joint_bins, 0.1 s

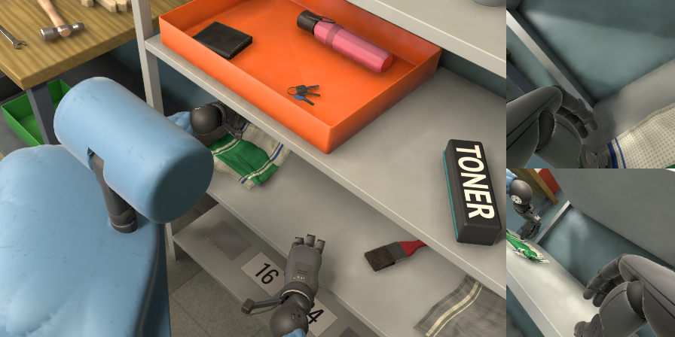R joints 74 21 -89 107 -9 -25 63, 521 151 64, 28 58 -77, 33 69 64, 31, tips 17 23 123, 26 70 125, 6 70 125, -15 70 121. L joints -10 38 32 112 -7 -56 63, 459 675 28, 24 38 -89, -48 -75 -45, 31, tips 17 -23 124, 26 -70 125, 6 -70 125, -15 -70 121. Torso joints 78. Camera 289 -519 1087, 12 68 -73, 99 -16 2

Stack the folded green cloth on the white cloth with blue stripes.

128 128 128 128 128 128 128 82 128 128 128 128 128 128 128 128 128 128 128 128 128 128 128 128 128 128 128 92 127 128 128 128 128 128 128 128 128 128 128 128 128
